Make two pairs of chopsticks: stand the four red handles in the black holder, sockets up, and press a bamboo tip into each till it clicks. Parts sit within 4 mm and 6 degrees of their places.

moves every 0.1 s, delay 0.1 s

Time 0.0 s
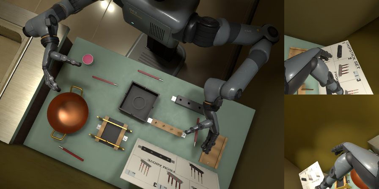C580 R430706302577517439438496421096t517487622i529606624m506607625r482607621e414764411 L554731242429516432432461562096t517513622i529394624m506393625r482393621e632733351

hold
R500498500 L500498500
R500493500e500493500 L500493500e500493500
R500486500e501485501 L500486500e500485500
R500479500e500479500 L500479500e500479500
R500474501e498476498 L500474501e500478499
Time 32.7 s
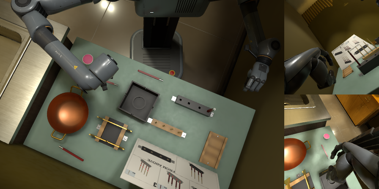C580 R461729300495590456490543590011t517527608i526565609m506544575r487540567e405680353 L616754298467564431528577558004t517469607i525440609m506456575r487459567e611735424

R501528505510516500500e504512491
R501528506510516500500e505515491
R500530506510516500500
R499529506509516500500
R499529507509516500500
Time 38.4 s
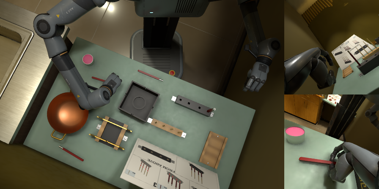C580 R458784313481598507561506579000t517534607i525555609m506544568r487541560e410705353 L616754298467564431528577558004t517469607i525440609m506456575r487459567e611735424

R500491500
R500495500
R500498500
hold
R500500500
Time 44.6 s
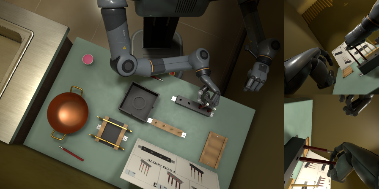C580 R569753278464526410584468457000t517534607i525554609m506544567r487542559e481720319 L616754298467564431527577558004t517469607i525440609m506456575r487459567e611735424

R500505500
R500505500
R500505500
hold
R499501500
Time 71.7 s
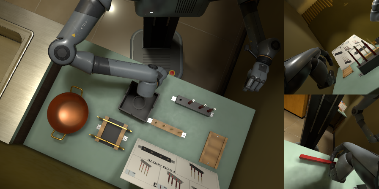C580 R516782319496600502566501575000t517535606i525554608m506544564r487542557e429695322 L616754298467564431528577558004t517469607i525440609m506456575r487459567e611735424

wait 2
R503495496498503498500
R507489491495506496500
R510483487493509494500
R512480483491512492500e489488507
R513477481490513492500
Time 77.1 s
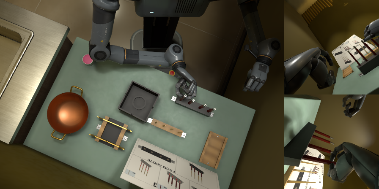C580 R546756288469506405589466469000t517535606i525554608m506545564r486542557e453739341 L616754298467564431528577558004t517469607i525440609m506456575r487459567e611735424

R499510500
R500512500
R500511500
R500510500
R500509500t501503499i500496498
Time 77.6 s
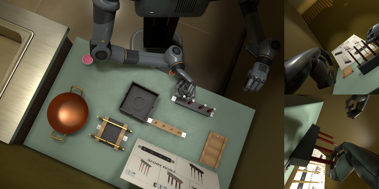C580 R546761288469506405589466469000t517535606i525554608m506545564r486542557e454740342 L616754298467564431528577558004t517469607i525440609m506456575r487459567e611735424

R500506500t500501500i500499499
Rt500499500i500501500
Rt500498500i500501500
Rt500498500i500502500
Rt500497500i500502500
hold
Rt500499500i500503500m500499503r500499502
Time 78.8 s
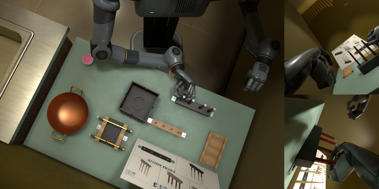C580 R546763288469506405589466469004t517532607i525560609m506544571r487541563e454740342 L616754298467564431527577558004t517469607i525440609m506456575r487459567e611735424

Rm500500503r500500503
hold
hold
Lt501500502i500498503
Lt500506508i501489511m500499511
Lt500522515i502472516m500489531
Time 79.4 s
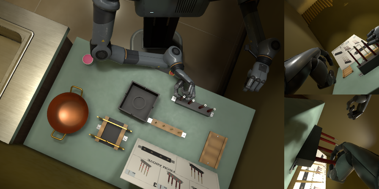C580 R546763288469506405589466469003t517532608i525560609m506544575r487540567e454740343 L616754298467564431527577558007t517470610i525436613m506456577r487459567e611735424

Lt500534514i503462512m500461546
Lt500536507i503467504m500440537
Lt501524501i502483499m500454519
Li501493498m500473502
Lt500505499m500488499
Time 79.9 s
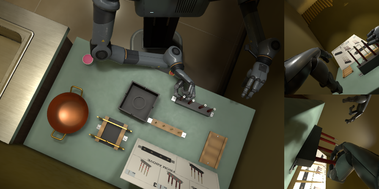C580 R546763288469506405589466469003t517532608i525560609m506544575r487540567e454741343 L616754298467564431528577558096t517511623i529396624m506400625r487459567e611735424

hold
hold
R504497510e504501500 L498497496500503498500t500495501i499506501m500509500
R508493519 L496494491499506495500t500490501i499511501m500513500
R508489522501500499500 L494491487498509492500t500490501i499511501m500513500
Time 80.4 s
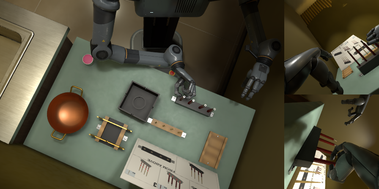C580 R548761292469506405589465469003t517532608i525560609m506544575r487540567e455741343 L615753296467565432533576556091t517508623i528400625m506401624r487459567e614735422

R505486518503500499500 L492490484497511491500t500488500i499512500m500512500
R497476506508500497500 L488488481497513490500t500487500i499512500m500512500
R487467492512500494500 L485487480496514489500t500487500i499512500m500512500
R481463484515499493500e475488495 L483487480496514489500t500486500i499512500m500512500e521499471
R479464481517499493500e475486495 L481487480496514490500t500487500i499512500m500512500
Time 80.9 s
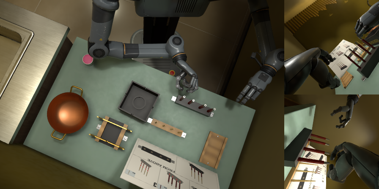C580 R545750294470521407586465464003t517532608i525560609m506544575r487540567e451741345 L609748287464567435556571542057t517491623i527417625m506417624r487459567e625734413

R479466481517499492500e477487497 L479488481496514490500t500489500i499512500m500512500
R479470481517499492500e479487498 L478489482495515490500t500491500i499512500m500512500
R479474481517499492500e481487497 L476491482495515491500t500491500i500505500m500505500
R479477481517499492500e482486497 L474492482494514491500t500493500i499505500m500505500
R479481481517499493500e482485497 L473494482494514491500t500499500m500502500
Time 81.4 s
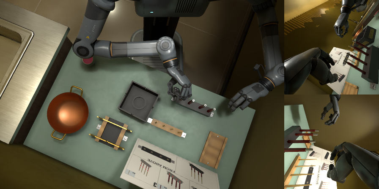C580 R533734283478558421582467453003t517532608i525560609m506544575r487540567e437732342 L595742276459569440579560515025t517474624i525432625m506433624r487459567e635733391

R479483481517499493500e483483497 L472495483494514491500t500501500
R480485481517499492500e483482497 L471498484494514491500t500501500
R480487480517499492500 L470501485493514491500t500495499i500503499m500502499r500500499
R479488480517499492500 L471503486493514492500t500498500i500501500m500501500r500501500
R479489480518499493500 L470506486493514492500t500498500i500501500
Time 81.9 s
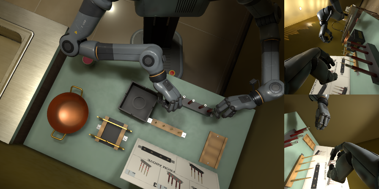C580 R523727274488580441579472446003t517532608i525560609m506544575r487540567e429724341 L581741268455569443587547488020t517473623i525436624m506435624r487459566e637731376

R479489480518499493500 L470510488492514492500t500496499i500502499m500502499r500500499
R479489480517499492500 L471513489492514492500t500499500i500499500m500499500r500499500
R479489480518499492500 L472517490491514492500
R479488480518499492500 L472522491491514492500r500500501
R481487482516499493500 L474526492491513492500
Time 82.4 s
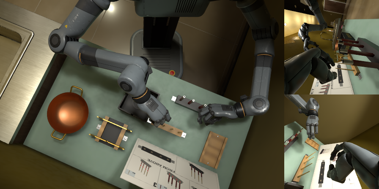C580 R511721262503597474576481438004t517532608i525560609m506544575r487540567e422711337 L563750261450567445586527456019t517471623i525435625m506435624r487459566e631731356

R483488484514499494500 L476529494491512492500
R488490488511500495500 L480531496491511493500
R492493493507500497500 L483529498492509494500
R497496497503500499500 L488522499494507496500e488506493
L493515499496505497500
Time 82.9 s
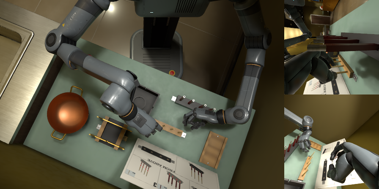C580 R505717257510599491575486436004t517532608i525560609m506544575r487540567e422707334 L553765259447565445577510437020t517471623i525435625m506435624r487460567e623734349

L496507499498502498500
R500500500500500500500
L500500500
hold
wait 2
L492505494
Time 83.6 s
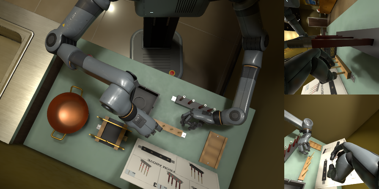C580 R505717257510599491575486436004t517532608i525560609m506544575r487540567e422707334 L552767259447564445576507436020t517471623i525435625m506435624r487460567e622734348

L485510488
L484510487
R499501500 L487508488
L490507489499500500500
L492506492
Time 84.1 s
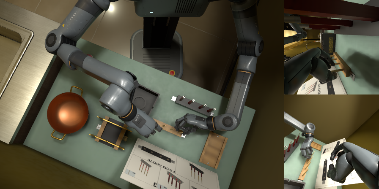C580 R505717257510599491575486436004t517532608i525560609m506544575r487540567e422707334 L545772253447564445576507436020t517471623i525435625m506435624r487460567e616734343

L496503495
hold
L500500500
Lt500498500i500503500m500502500
Lt500496500i500505500m500504500
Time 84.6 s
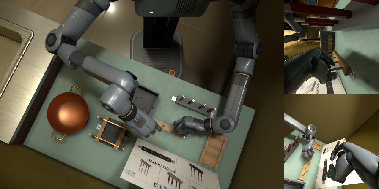C580 R505717257510599491575486436004t517532608i525560609m506544575r487540567e422707334 L544773251447564444576507436019t517471623i525435625m506435624r487460567e614734340

Lm500504500
Lt500496500i500505500m500504500
Lt500497500i500505500m500504500
Lt500497500i500505500m500504500
Lt500497500i499505500m500504500
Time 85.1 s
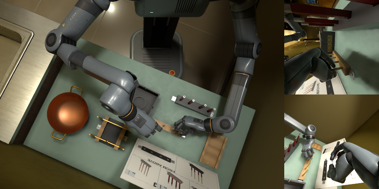C580 R505717257510599491575486436004t517532608i525560609m506544575r487540567e422707334 L544773251447564444576507436007t517466623i524443625m506441624r487460567e614734340

Lt500497500i499506500m500505500
Lt500501500i500501499
Li500500499m500505500
Lt500495499i500504499m500501500
Lt501487496i499508498m500503498r500500498
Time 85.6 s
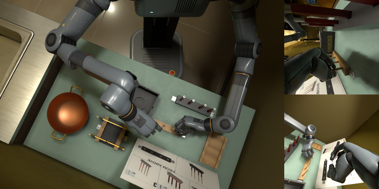C580 R505717257510599491575486436004t517532608i525560609m506544575r487540567e422707334 L544773251447564444576507436003t517466624i524445625m506447624r487460567e614734340

Lt502482494i499512496m500505496r500500497
Lt502482493i499513495m500506496
Lt502489496i499510496m500502498r500500497
Lm500502499r500500497
hold
Lm500502499r500500497
hold
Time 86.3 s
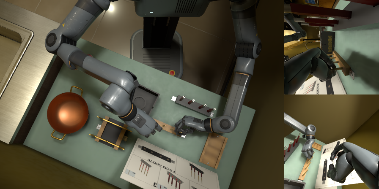C580 R505717257510599491575486436004t517532608i525560609m506544575r487540567e422707334 L544773251447564444576507436000t516463623i524446625m506448623r487460560e614734340

hold
Lr500499497
hold
L500500499
hold
Lm500501499r500499499
hold
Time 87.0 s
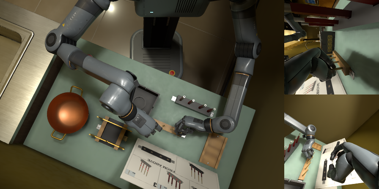C580 R505717257510599491575486436004t517532608i525560609m506544575r487540567e422707334 L544773251447564444576507436000t516463623i524446625m506448623r487458557e614734340

hold
L500497499
L500494499
L500491500t502488497i499511496
L501489500t502489497m500501500
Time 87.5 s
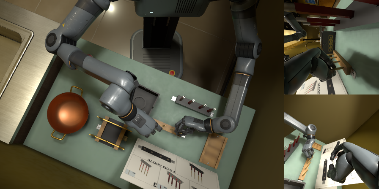C580 R505717257510599491575486436004t517532608i525560609m506544575r487540567e422707334 L544771251447564444576507436000t517463623i524446625m506447623r486458556e614734340

L500488500
L500488500
L500490500m500502499
L500493500
L500496500
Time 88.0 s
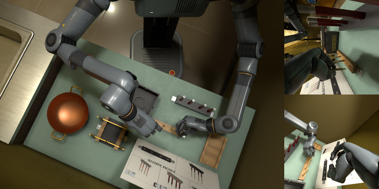C580 R505717257510599491575486436004t517532608i525560609m506544575r487540567e422707334 L544765250447564444576507436000t516463623i524446625m506447624r486458556e616732340

hold
hold
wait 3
L499500502
hold
hold
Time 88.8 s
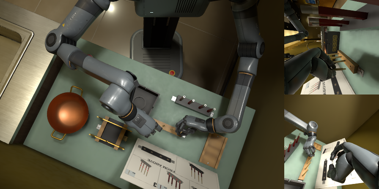C580 R505717257510599491575486436004t517532608i525560609m506544575r487540567e422707334 L544765251447564444576507436000t516463623i524446625m506447624r486458556e616732340

L500500500
hold
L500498500t504488497
L499488500499500501500
L498475500498499501500
L498462500497498502500
L498453500496498503500
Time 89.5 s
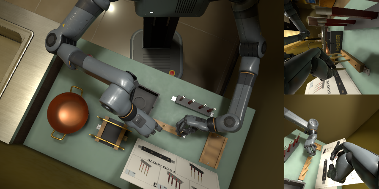C580 R505717257510599491575486436004t517532608i525560609m506544575r487540567e422707334 L543755251447562442577507437000t517463624i524446625m506447624r486458556e619731340

L499448501495497504500e507495501
L500447501495497505500
L502447500496497505500t503488495i499512495
L505446500496496505500t503489496m500501500
L510447500496495505500
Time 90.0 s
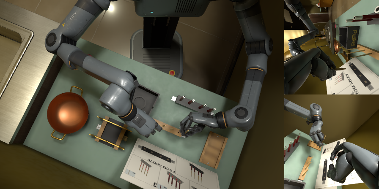C580 R505717257510599491575486436004t517532608i525560609m506544575r487540567e422707334 L544726251447552433581508441000t516463623i524446625m506447624r486458556e624726339

L515449501496494506500t503487496
L523454503497492506500t503488496
L532462505498490506500e516498515
L541483510501488505500e518504527
L545503515504487504500t504487495m500502499
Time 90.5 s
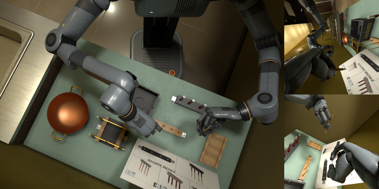C580 R505717257510599491575486436004t517532608i525560609m506544575r487540567e422707334 L559705253454545423588514455000t516463623i524447625m506447624r486458556e632724346

L541520520506487501500t504485495i499513495m500503499
L534531523508487499500t504483494i499514494m500504498
L526538525510487498500t504486495i499513495m500502499r500499500
L519539527510488497500t504484495
L512537528510490496500t504483494i499514494m500502499e508498539
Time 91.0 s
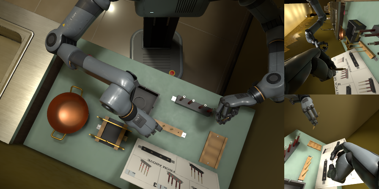C580 R505717257510599491575486436004t517532608i525560609m506544575r487540567e422707334 L575719264472555422596518478000t516463623i524446625m506448624r486457556e640726367

L508532526510491496500e506495532
L504523520507493496500
L502515514505496497500
L500508507t504486495i499513494m500501499
L500504502t504489497i499511496m500500499
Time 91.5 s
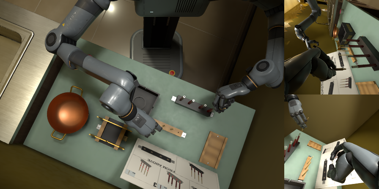C580 R505717257510599491575486436004t517532608i525560609m506544575r487540567e422707334 L579733275485567427599514493000t516463623i524447625m506447624r486457556e643723383

L500501501501500500500
hold
L500500500i499511495m500501500
hold
hold
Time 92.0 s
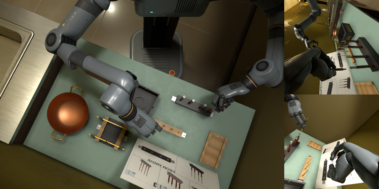C580 R505717257510599491575486436004t517532608i525560609m506544575r487540567e422707334 L579733276486567428599514494001t517464624i524447625m506446624r486457556e644723383

hold
L500503501
L499507502500500501500
L499508502
L500507501500500501500
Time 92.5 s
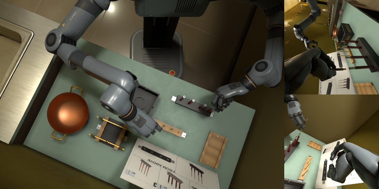C580 R505717257510599491575486436004t517532608i525560609m506544575r487540567e422707334 L579736276485567428599515493001t517464624i524446625m506447624r486457556e643724384

L500506500
L500506500
L500506500
L500505500
hold
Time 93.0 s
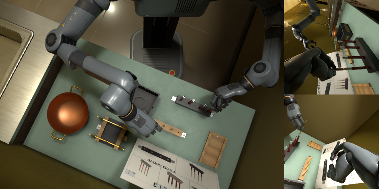C580 R505717257510599491575486436004t517532608i525560609m506544575r487540567e422707334 L579739276484567427599516493001t517463624i524446625m506446624r486457556e642725385

hold
Lt504487495i499512495m500502499
L500501500t504485495i499513495m500503499
Lt504483494
Li499514494
L500501500
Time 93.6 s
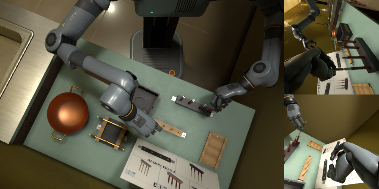C580 R505717257510599491575486436004t517532608i525560609m506544575r487540567e422707334 L579739276485567427599516493000t516463623i524446625m506447624r486457556e642726385

L500502500t505484494
L500504500
L500505500
L500505500
hold
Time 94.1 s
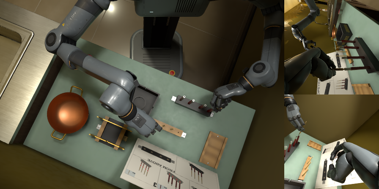C580 R505717257510599491575486436004t517532608i525560609m506544575r487540567e422707334 L579740276484567427599516493000t516463623i524446625m506447624r486457556e641726385

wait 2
L501502499500500500500
L501500499t504488496i499511496
Lt501496499i500504499m500501500
Lt500501500i500499500m500499500
Lt500501500m500499500
Lt500502500i500498500m500498500
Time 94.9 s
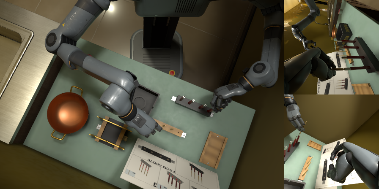C580 R505717257510599491575486436004t517532608i525560609m506544575r487540567e422707334 L579740276484567427599516493002t515464623i524445625m506446625r486457556e641726385

Lt500502500i500498500m500497500
Lt501506500i501491501m500492500r500501502
Lt501508500i501491499m500490500r500501505
Lt501505500r500501505
Lr500501505
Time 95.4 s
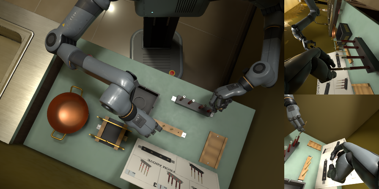C580 R505717257510599491575486436004t517532608i525560609m506544575r487540567e422707334 L579740276484567427599516493017t516471623i525437625m506437625r487458559e641726385

Li500499500r500501505
Lr500501504
Lr500501503
Lr500501502
L499498501
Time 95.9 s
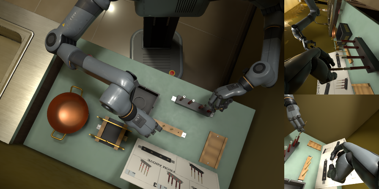C580 R505717257510599491575486436004t517532608i525560609m506544575r487540567e422707334 L579740276484567427599516493020t516472623i525435625m506435625r487459566e641726385

L499491501
L500483500
L500479500
L500478500
L500477500
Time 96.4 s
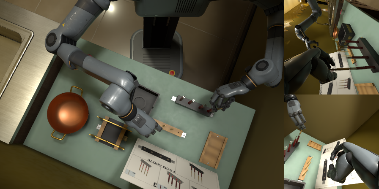C580 R505717257510599491575486436004t517532608i525560609m506544575r487540567e422707334 L579731276484567427599516493020t516472623i525435625m506435625r487460567e644723383

L500477500
L500478500499500500500
L500478500e503495492
L502479499499500498500
L504482499499500496500
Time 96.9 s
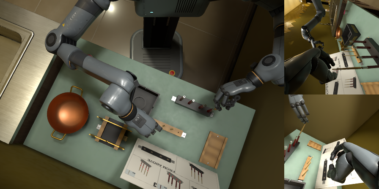C580 R505717257510599491575486436004t517532608i525560609m506544575r487540567e422707334 L579719276485566427599514493020t516472623i525435625m506435625r487460567e647718379

L506487498498500493500
L508491498497500491500
L507494498497500492500
L505497499498500494500
L503498499499500497500
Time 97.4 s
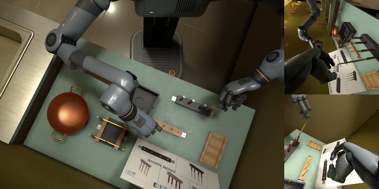C580 R505717257510599491575486436004t517532608i525560609m506544575r487540567e422707334 L583715275494565424600501493020t516472623i525435625m506435625r487460567e650712377

hold
hold
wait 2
L497503497
L494506493
L495507494
